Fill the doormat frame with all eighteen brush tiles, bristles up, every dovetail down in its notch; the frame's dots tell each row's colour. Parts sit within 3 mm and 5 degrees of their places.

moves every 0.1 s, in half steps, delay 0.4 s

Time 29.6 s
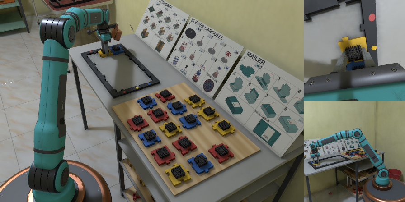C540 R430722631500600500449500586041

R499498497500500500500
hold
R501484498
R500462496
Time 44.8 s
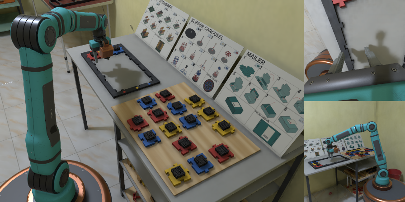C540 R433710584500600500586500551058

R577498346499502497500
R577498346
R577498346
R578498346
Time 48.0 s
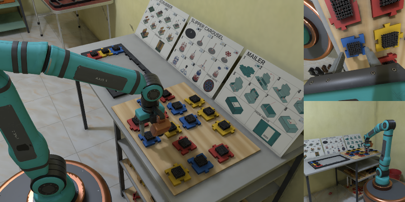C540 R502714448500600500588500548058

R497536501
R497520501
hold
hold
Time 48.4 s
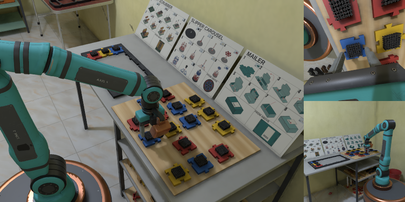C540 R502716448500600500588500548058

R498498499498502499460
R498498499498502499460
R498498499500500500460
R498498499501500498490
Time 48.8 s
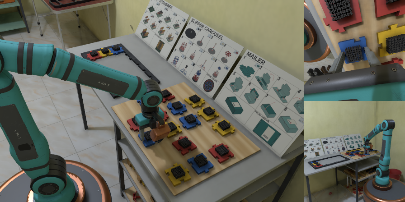C540 R502721448500600500588500548058

R498498499500500500490
R498498499500500500490
hold
hold
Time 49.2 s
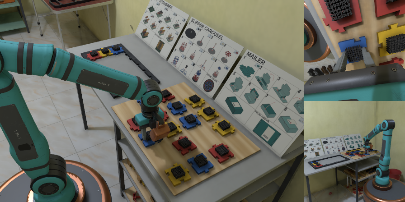C540 R502721448500600500588500547041

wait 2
R497476501
R495452509500498500500
R487434541501488498500
R478430579500478500500
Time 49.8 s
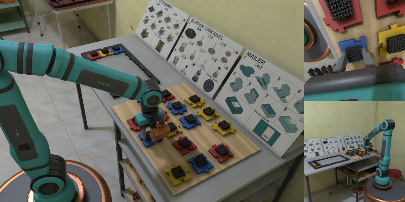C540 R502721448500600500588500547041

R468446618500462500500
R463466641502446501500
R458484653502430501500
R456494658502418501500
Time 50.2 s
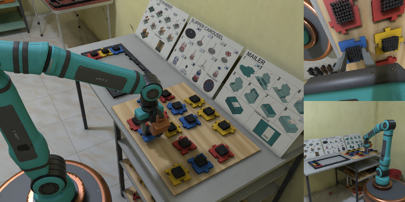C540 R502715450500600500587500549041

R456496661501410501500
R456498660503406500500
R456498661503404501500
R455500659503404501500
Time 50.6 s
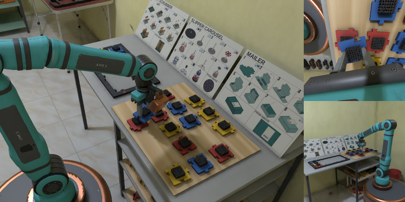C540 R495708475500600499566500576041

R456498661502404501500
R456500661502404502500
R456498660502404502500
R456498661502404500500
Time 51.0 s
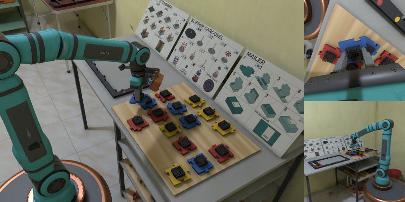C540 R488708502501600499516501599041

R456498661502404501500
R457500660502404501500
R457500659502404501500
R458500659501404501500
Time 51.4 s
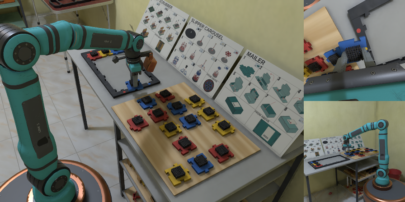C540 R481708530500600499460501592041

R457498659501404502500
R456498659501404502500
R456498660503406501500
R456500659502406501500
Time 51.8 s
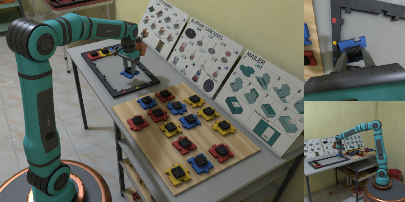C540 R474708557501600499417501556041

R459500659502412502500
R460502657500422500500
R463506646500436500500
R464512631502450501500
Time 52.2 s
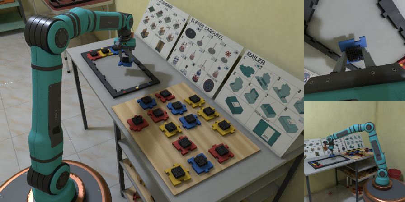C540 R466708584501600499400501503041

R473524606502468501500
R480536579502482501500
R489544546
R494542519
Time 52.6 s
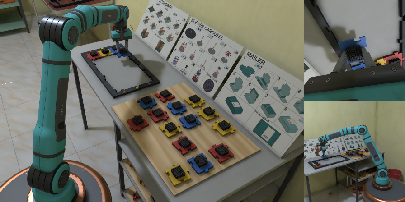C540 R459709611501600499409500459041

R498528503
hold
hold
hold
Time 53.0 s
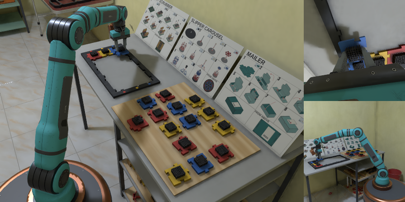C540 R456715624500600499414500450041

hold
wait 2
R502496497
hold
hold
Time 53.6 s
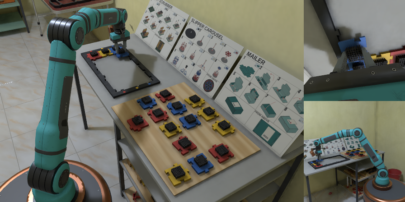C540 R456718624500600500414500449041

R499494497
hold
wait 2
R499498497
R499500497
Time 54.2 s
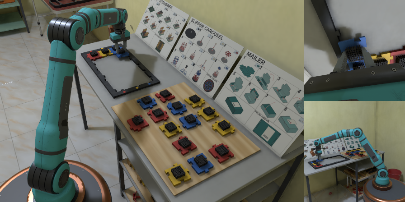C540 R456718624500600500414500449041

R499504497
R499506497
R499508497
R499510497
R499512497
R501512498
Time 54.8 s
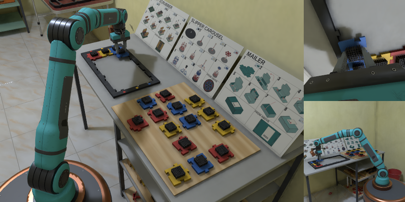C540 R456718624500600500414500449041

R501508498
R501504498
R499500497
hold
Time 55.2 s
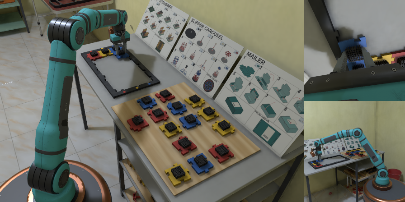C540 R456721624500600500414500449041

hold
R499498497500500500517
hold
hold
hold
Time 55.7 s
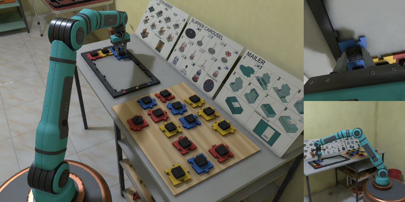C540 R456722624500600500414500449041

R499488497
R500466496
R507446481
R522434446
R538440407
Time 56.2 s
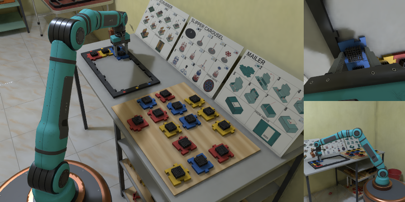C540 R456722624500600500414500449058

R553456374
R561476355
R564490347
R565494346
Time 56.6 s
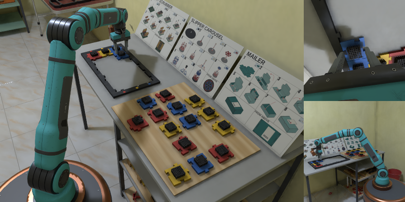C540 R457716621500600500414500449058

R566496344
R566496344
R566498344
R566498344498498499500
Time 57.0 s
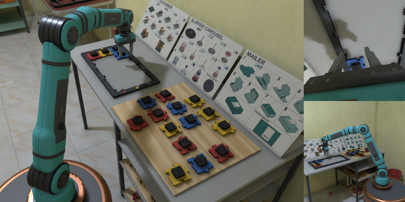C540 R467711598500600500414500449058

R566498344
R566498344
R565496343
R566498343
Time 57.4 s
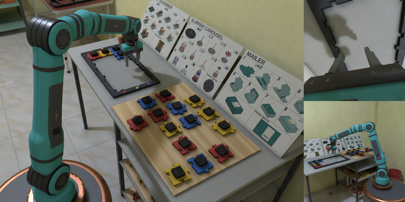C540 R477710575500600501414500449058

R566498343
R566498343
R566496346
R565498345
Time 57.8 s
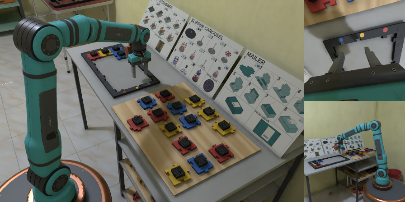C540 R489710546500600500414500449058

R566498346
R566498344
R567498345
R564498350
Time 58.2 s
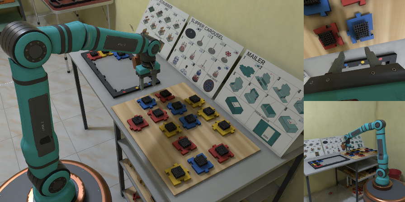C540 R501710519500600501414500449058

R561500359
R553500373498498499500
R544504391
R537508410
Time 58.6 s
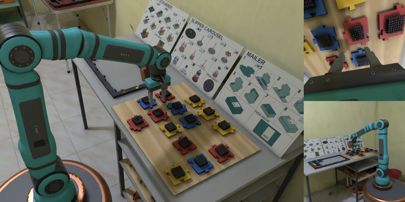C540 R510710496500600501414500449058

R529512433
R520514456
R510508476
hold
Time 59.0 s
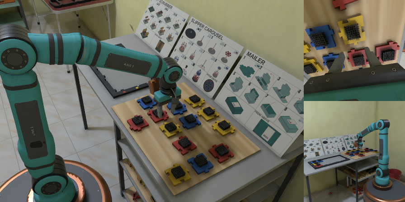C540 R521711471500600501415500448058

hold
hold
hold
hold
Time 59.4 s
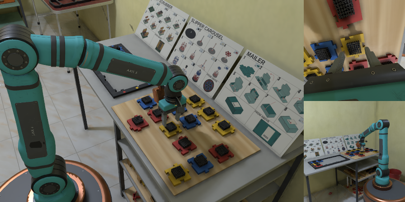C540 R525713461500600501415500448058

R497498501
R496498502
hold
hold
R497498501
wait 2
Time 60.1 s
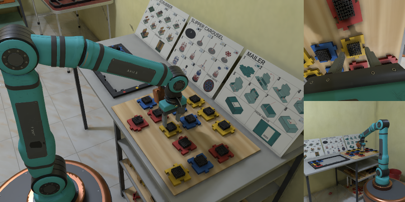C540 R526713461500600500415500448058

R498516499
R498534499
R500542500
R500536500
R498522499
hold
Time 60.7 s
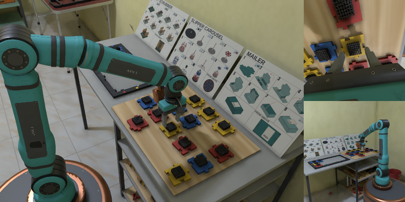C540 R525714461500600500415500448058

hold
R497496501501500498460
R497496501500500500460
R497496501500500500460
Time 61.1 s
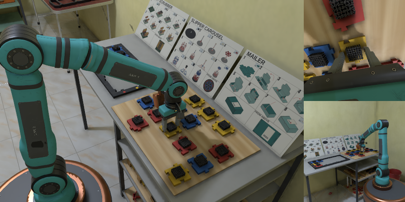C540 R526721461500600500415500448058

R500498500500500500490
R500498500500500500490
R498498499500500500490
hold
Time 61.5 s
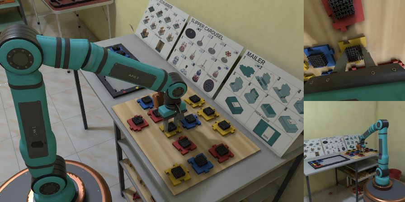C540 R525721461500600500415500448041

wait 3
R496474502
R495452509
R479434534
R460434565
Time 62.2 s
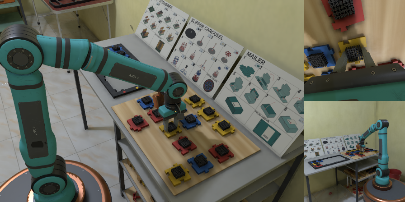C540 R526721461500600500415500448041

R441448600
R430464623
R422482635
R420492639
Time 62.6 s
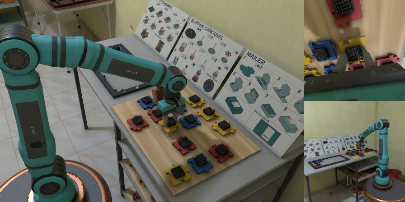C540 R524714464500600500415500448041

R420498639
R418498639502502501500
R419500641
R418498640
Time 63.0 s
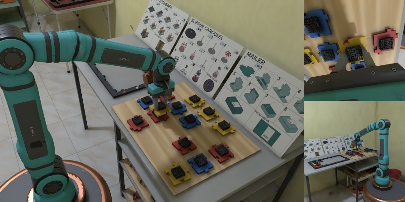C540 R513708485500600499415500448041

R419498640
R419498640
R419500640
R422500640
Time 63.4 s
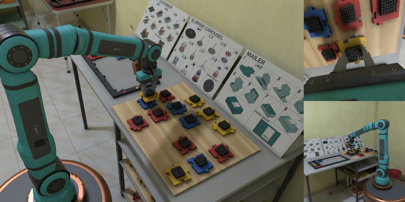C540 R499708509500600499414500449041

R420500639
R420498639
R419498640
R419498640
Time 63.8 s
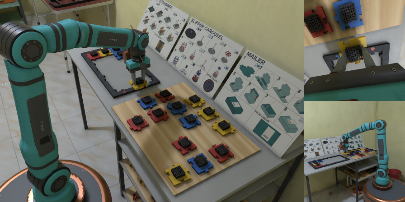C540 R487708530500600499414500449041

R422500640
R422500640
R422500640
R420498639
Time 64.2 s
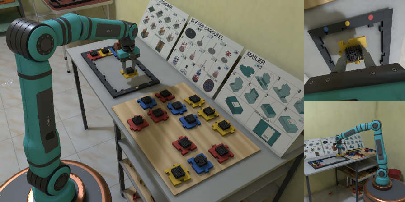C540 R472708557500600499414500449041

R421500637
R423502633
R430508626
R437514614
